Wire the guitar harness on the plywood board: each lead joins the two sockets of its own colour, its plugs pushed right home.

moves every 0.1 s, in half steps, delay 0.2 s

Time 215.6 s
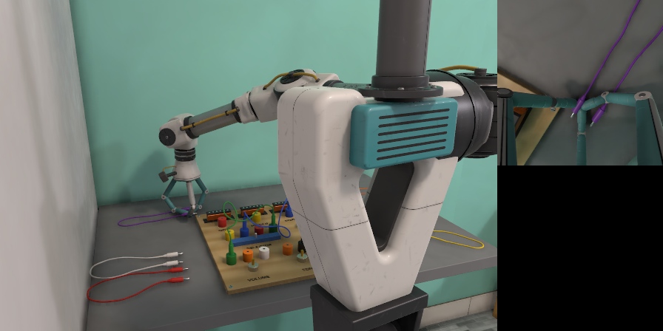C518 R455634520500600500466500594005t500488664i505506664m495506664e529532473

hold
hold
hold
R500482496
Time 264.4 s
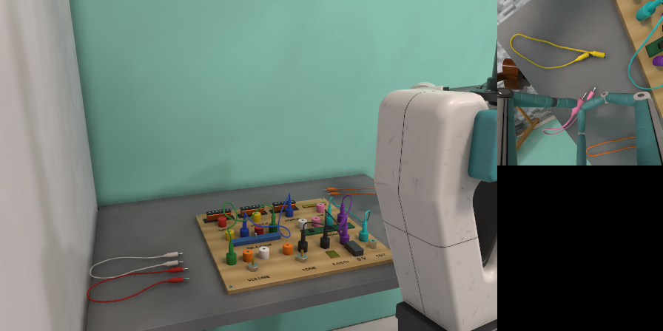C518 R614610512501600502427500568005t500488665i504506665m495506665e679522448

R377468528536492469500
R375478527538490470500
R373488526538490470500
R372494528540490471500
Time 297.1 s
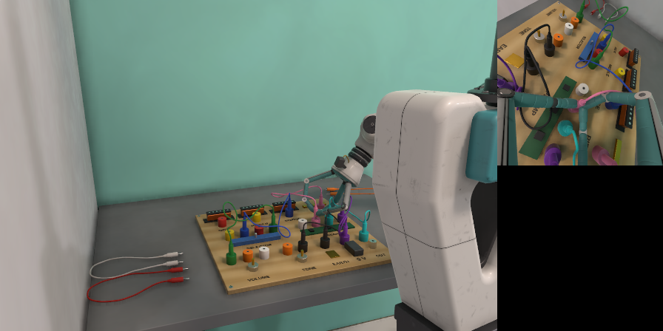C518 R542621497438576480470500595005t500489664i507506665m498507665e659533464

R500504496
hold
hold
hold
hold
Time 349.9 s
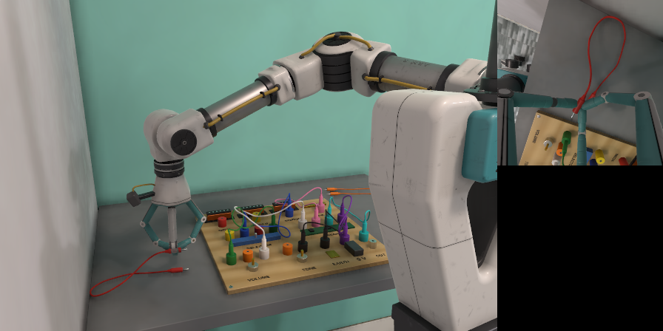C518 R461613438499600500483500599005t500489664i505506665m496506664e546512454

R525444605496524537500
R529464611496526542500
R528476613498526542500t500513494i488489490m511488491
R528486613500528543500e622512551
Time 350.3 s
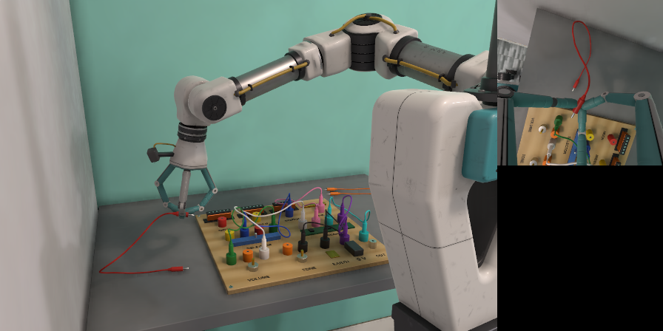C518 R463600452481598499495500600005t500489664i505506665m496506664e562504463

R526492612502528544500
R526496612505528545500
R526500612508528544500
R526506612508526544500
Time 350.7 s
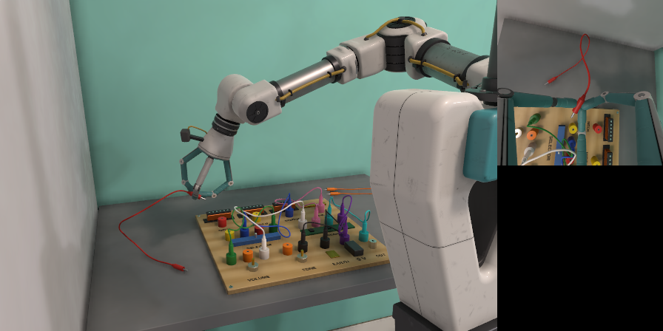C518 R466597472457590505511500599005t500488665i505506665m496506664e583505472

R525514609509526542500
R523538598510524539500
R518564583511520532500
R513588553509514521500e541628499
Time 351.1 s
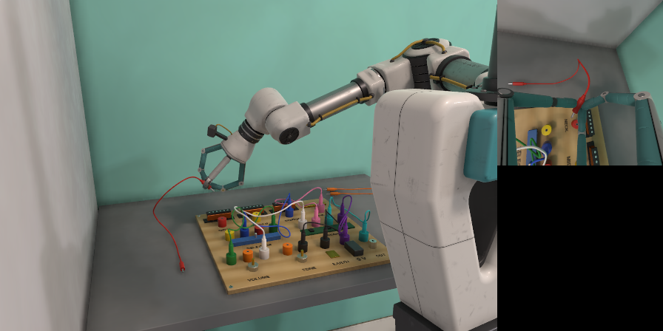C518 R469598492438576517527501596005t500488665i505506665m496506664e601516478

R507598526e517608494
R500584504e503578493
R499560497501500503500e500554494
R499532497e500530496
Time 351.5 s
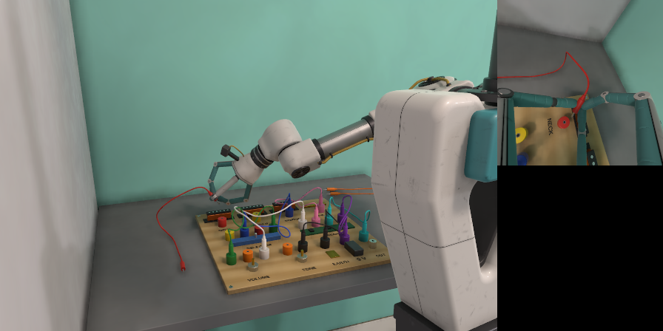C518 R471612502431568525534500594005t500488665i505506665m496506664e609536478

hold
hold
hold
hold
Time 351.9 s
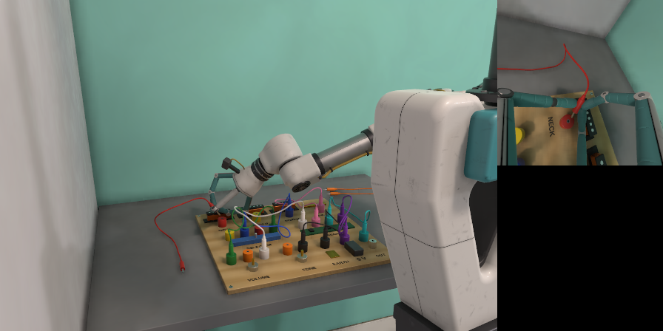C518 R471618502430567525534500594005t500488665i505506665m496506664e609543477

Rm510488491
hold
hold
R499500497502500501500
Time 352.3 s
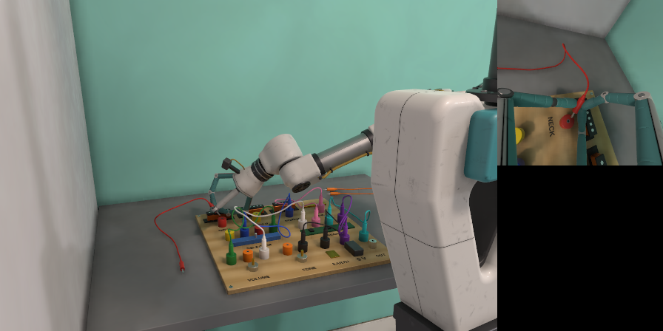C518 R471618502430567525534500594005t500488665i505506665m496506664e609543477

R500504496
R502508494501500503500
R505508493e510524496
R507508494e513528494
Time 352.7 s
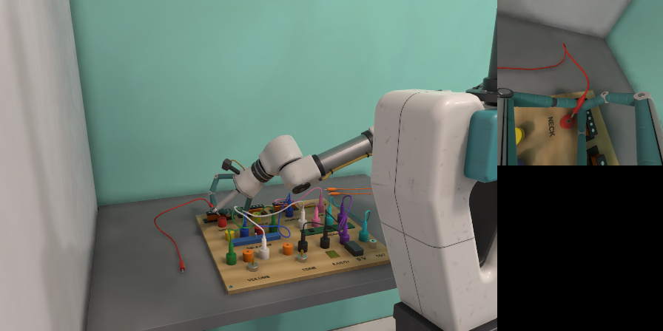C518 R471619502430567525534500594005t500488665i505506665m496506664e609544477

R507506494e511526494
R506506496e509520495
R507506494
R506502496501500498500i489488489m510487491
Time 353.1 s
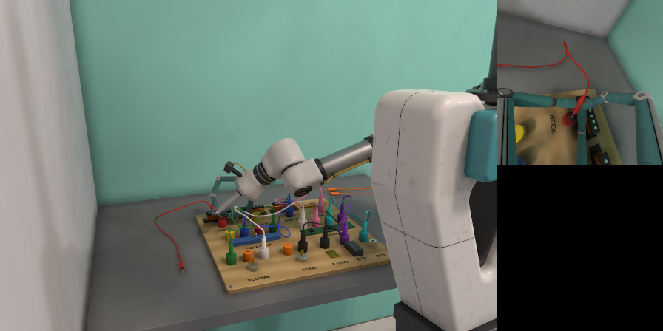C518 R472620501430566525534500594005t500488665i505506665m496506664e611548476

R507500494
R509498495498500495500
R509498493498500495500
R511496494497500492500
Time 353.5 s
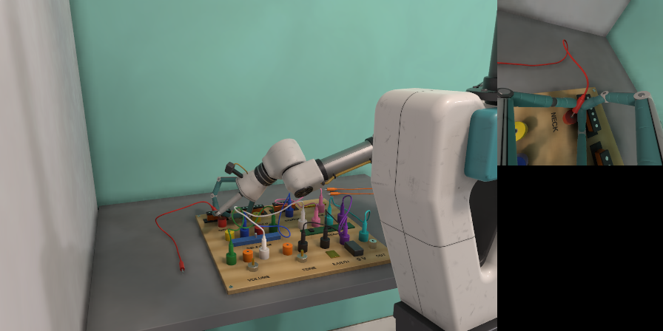C518 R473620501430567525534500594005t500488665i506505665m497506664e612549476

R511498494497500490500
R514496493497500490500m508487491
R514498493497500490500
R516498493496500490500
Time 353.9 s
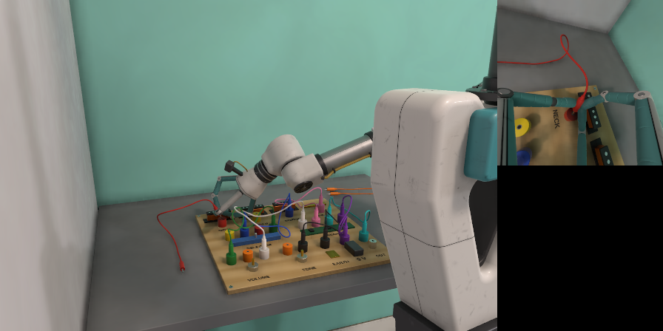C518 R474620501433570524534500594005t500487666i506505665m497506665e611545477

R516500493496500490500
R513500494496500490500t500515492i487490490m506487492
R509502493497500490500
R507502494
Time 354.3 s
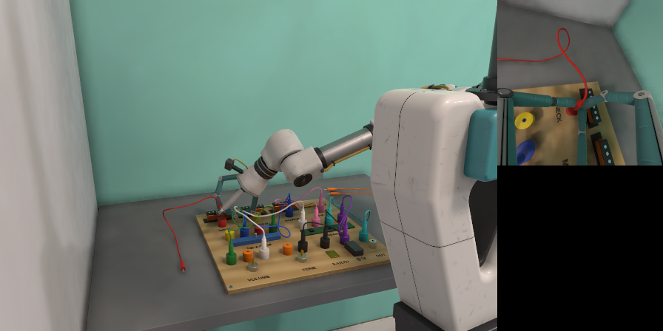C518 R477620500437574523534500594005t500487666i506504664m498505664e610541478

R502502494t500513494i489497495m511493495
R499502497501500498500t500512494i488496494m512494494
R499504497t500497504i500503505m498501505
Rt500501504i497501504m501499504
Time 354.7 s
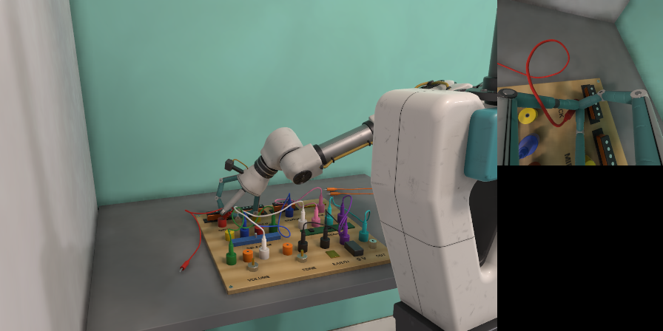C518 R478621499439577522534500594000t500494664i505500663m497502663e610539478

hold
Rt500505500i495499500m504497500
Rt500506499i494498499m505497499
Rt500507499
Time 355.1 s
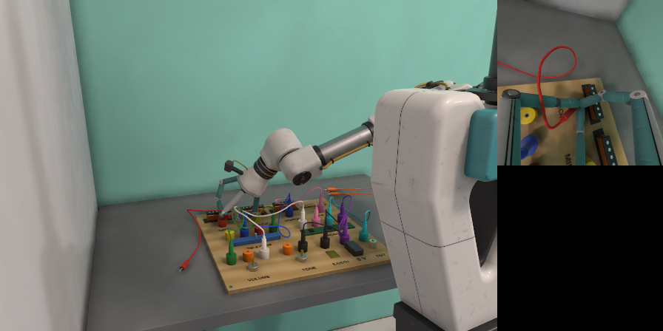C518 R478622499440577522534500594000t500493669i505502669m495503668e609539478

Rt500507498m506496498
Rt500506496i493497495m505496496
Rt500512491i486492490m513492491
Rt500517487i479489484m519488485
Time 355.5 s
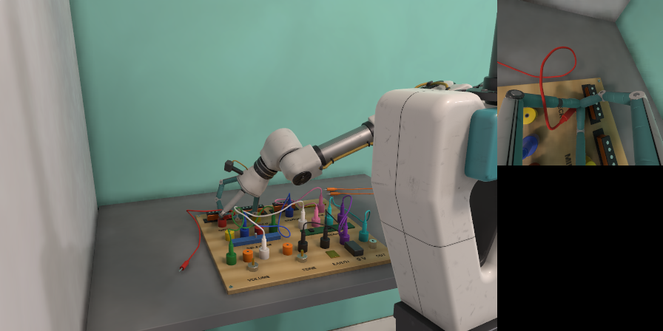C518 R478621499440577522534500594000t500495670i505502670m496504670e609539478

Rt500518486i478488483m520487484
Ri478488484
Rt500517488m520487485
hold
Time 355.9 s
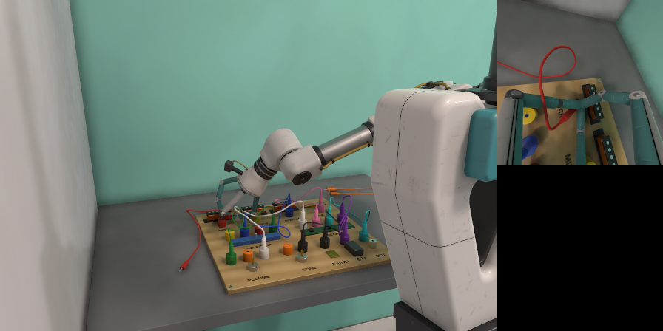C518 R478622499440577522534500594000t500497668i504502668m496503668e609539478

hold
hold
hold
hold
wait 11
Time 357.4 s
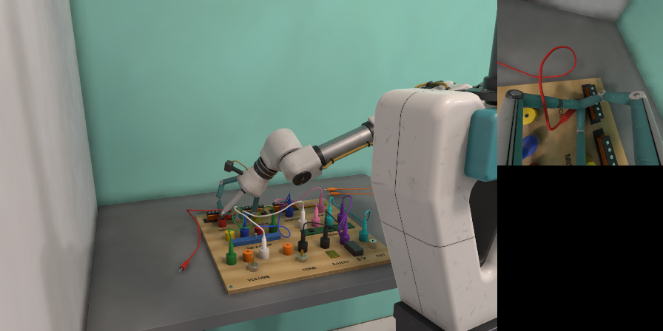C518 R478622499440577522534500594000t500497668i504502668m496503668e609539478

hold
hold
hold
hold
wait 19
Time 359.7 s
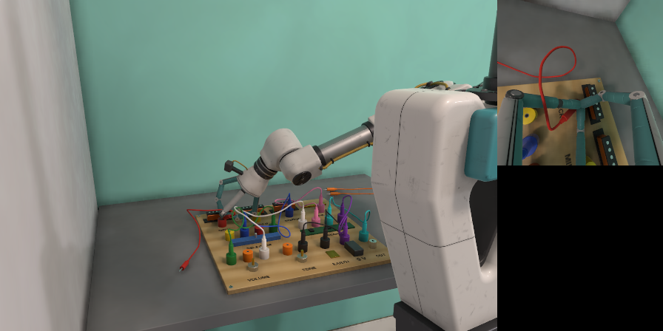C518 R478622499440577522534500594000t500497668i504502668m496503668e609539478

hold
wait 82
R499492497499500497500
R499484497497500492500
R499468497495500485500
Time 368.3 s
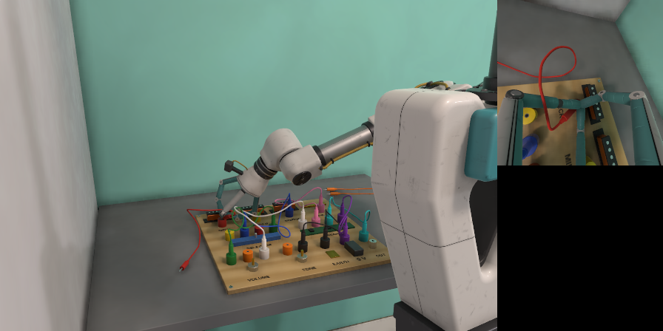C518 R478622499440577522534500594000t500497668i504502668m496503668e609539478

R499458497493500475500
R499456497489500468500
R499458497486500460500
R500462496486500455500e409420485
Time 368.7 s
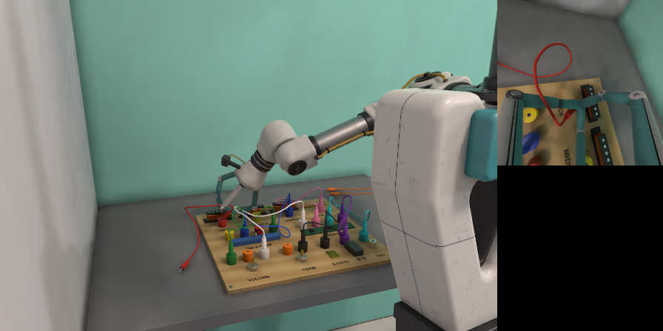C518 R479618500445581520534500594000t500497668i504502668m496503668e606532478

R500464496485500453500e403434478
R500466494483500452500
R500470494483500452500
R500472494483500457500
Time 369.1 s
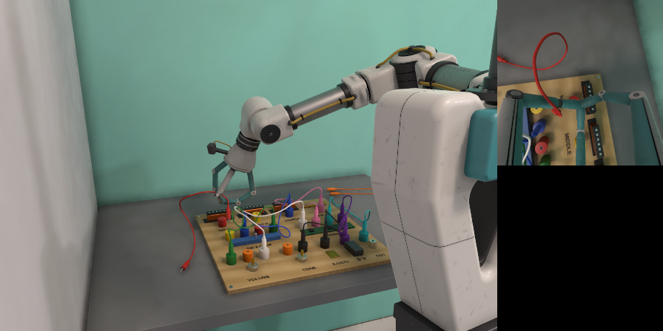C518 R480613499463592514534500594000t500497668i504502668m496503668e592518477

R499476493485500462500
R500480494490500470500
R500486494494500478500
hold
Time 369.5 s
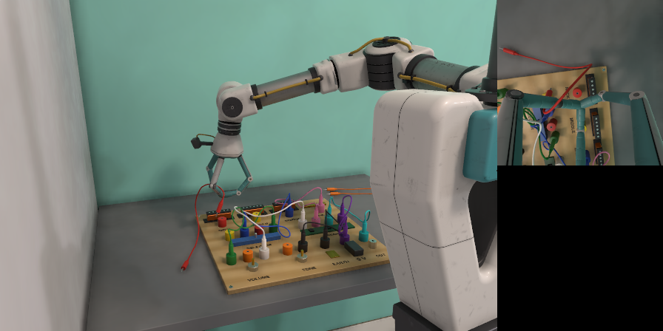C518 R482609499491600503534500594000t500497668i504502668m496503668e575515472

hold
hold
hold
hold
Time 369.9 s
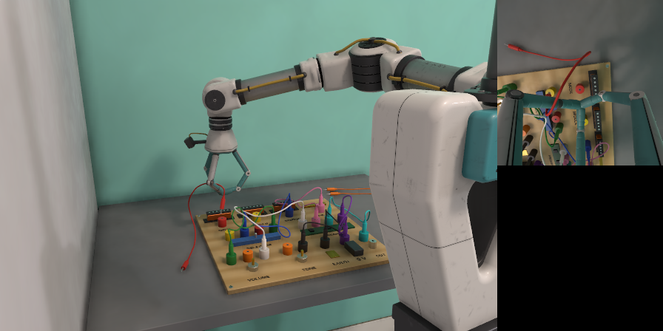C518 R482607498500600500534500594000t500497668i504502668m496503668e568515469

hold
hold
hold
hold
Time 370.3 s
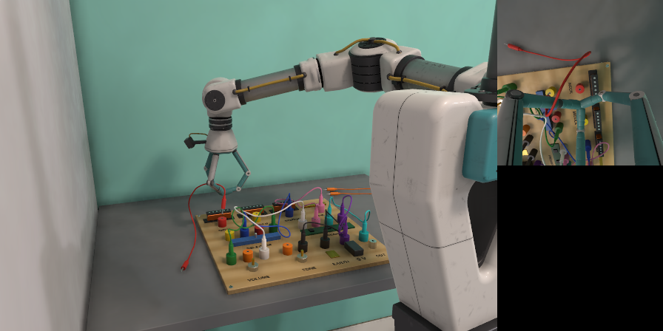C518 R482607498500600500534500594000t500497668i504502668m496503668e568515469

hold
hold
hold
hold
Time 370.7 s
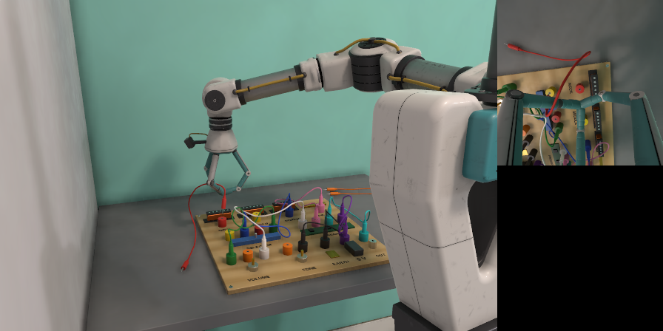C518 R482607498500600500534500594000t500497668i504502668m496503668e568515469

hold
hold
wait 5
B502503500
B507513500
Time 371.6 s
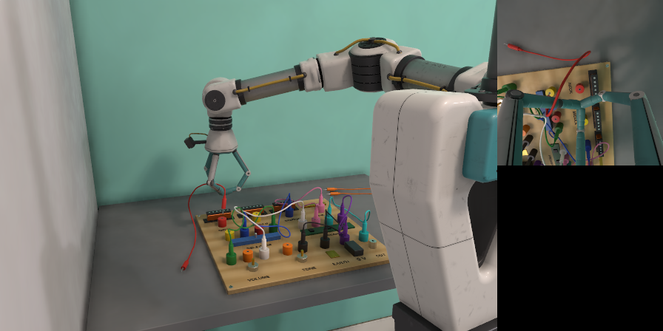C518 R482607498500600500534500594000t500497668i504502668m496503668e568515469

B515527500
B522540499
B525546499
B524543500
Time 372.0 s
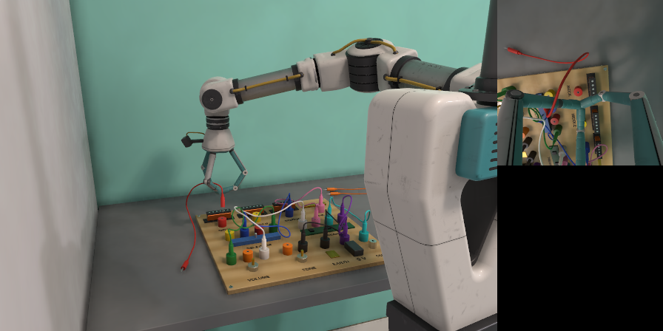C518 R478607499499600500534500594000t500497668i504502668m496503668e562515469

B519533500
B511518500
hold
hold
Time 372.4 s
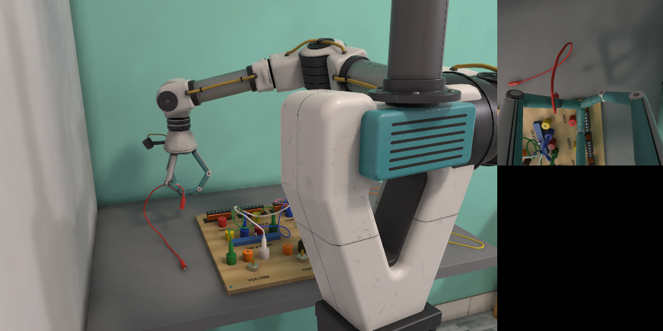C518 R454608498501600500534499594000t500497668i504502668m496503668e541515470

hold
hold
hold
hold
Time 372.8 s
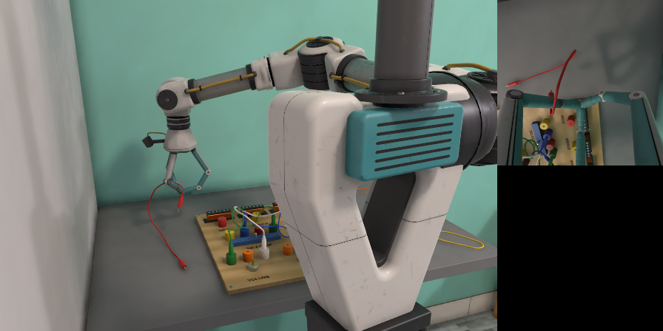C518 R456607500500600500534500594000t500497668i504502668m496503668e543515471

hold
hold
hold
hold
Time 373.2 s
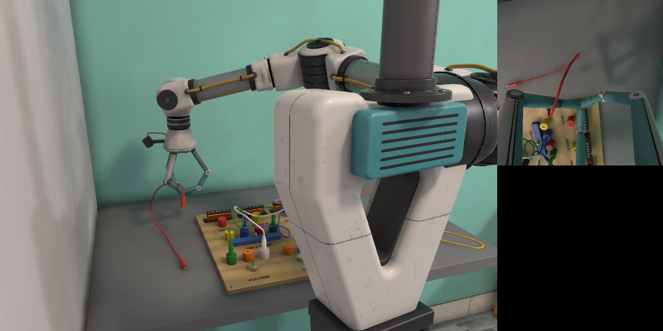C518 R455607500500600500534500594000t500497668i504502668m496503668e541515471

hold
hold
hold
hold
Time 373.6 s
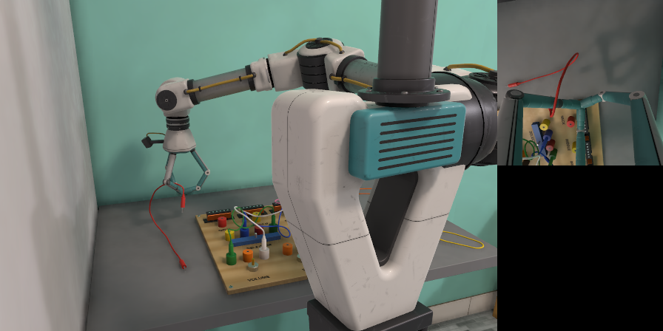C518 R455607500500600500534500594000t500497668i504502668m496503668e541515471

R496500494500496500500
R492506493500490500500
R485514490500480500500
R479522487500470500500
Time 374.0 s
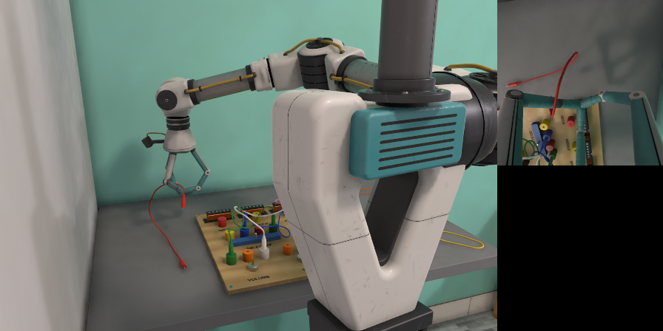C518 R455607500500600500534500594000t500497668i504502668m496503668e541515471

R476528486500464500500
R476530486500462500500
R474530485500462500500
R476532486500462500500
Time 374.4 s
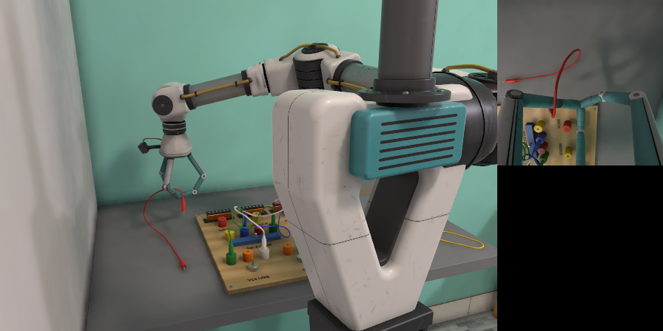C518 R452611498500600500519500598000t500497668i504502668m496503668e538519470

R474532485502462501500
R476536486502464501500
R476538486502468501500e466528482
R475540488500472500500
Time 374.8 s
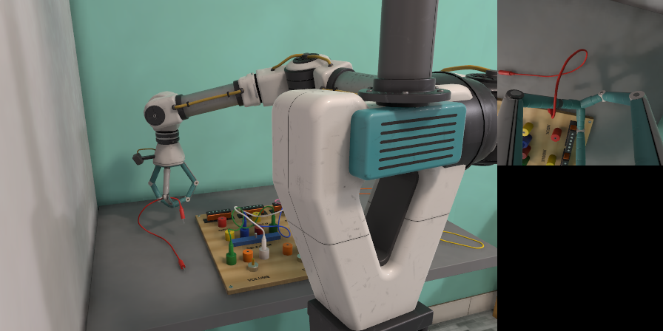C518 R448616496500600500497500600000t500497668i504502668m496503668e533524468

R472540489500474500500
R470538488500478500500
R467536487500482500500
R461532484502488501500
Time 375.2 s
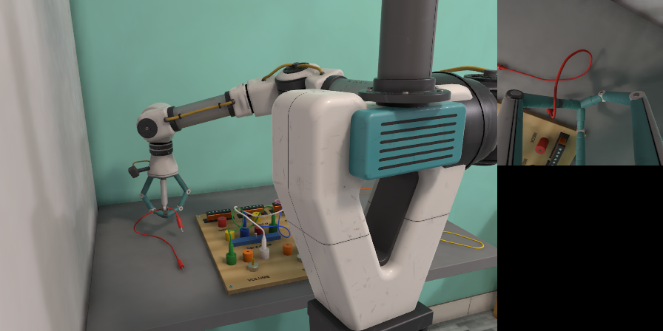C518 R443623495500600500479500598000t500497668i504502668m496503668e528528464

R461526484502492501500
R467520487502494501500
R477514488
R486508492
